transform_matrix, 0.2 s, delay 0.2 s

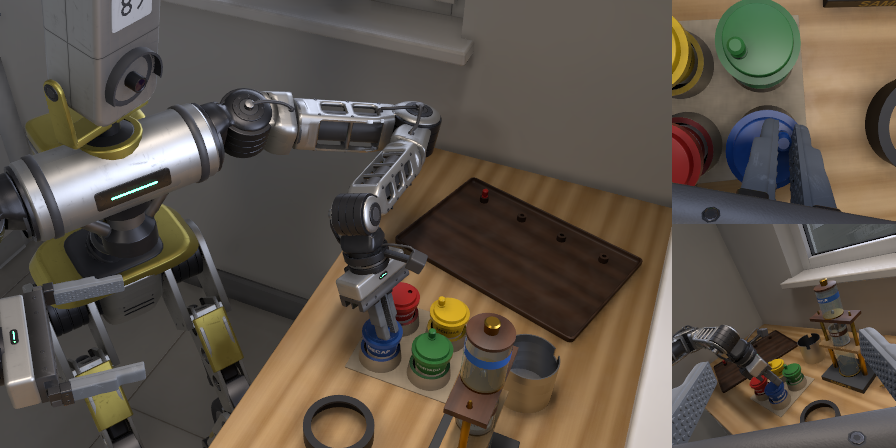R 433 -141 390, 23 97 -7, 96 -24 -14, 110. L 394 266 91, 32 7 -94, 23 -97 0, 10. Base. Camera 1036 -279 1025, -62 43 -65, 57 82 0
right matrix: 0.156 0.960 0.231 0.433 0.034 -0.239 0.971 -0.141 0.987 -0.144 -0.070 0.390; gripper: 0.110
left matrix: 0.918 0.228 0.324 0.394 0.217 -0.974 0.072 0.266 0.332 0.004 -0.943 0.091; gripper: 0.010
base: 0.000 0.000 0.000

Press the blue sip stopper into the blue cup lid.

right matrix: 0.156 0.960 0.231 0.434 0.034 -0.239 0.971 -0.141 0.987 -0.144 -0.070 0.389
left matrix: 0.933 0.229 0.279 0.390 0.218 -0.973 0.071 0.268 0.287 -0.006 -0.958 0.070; gripper: 0.000
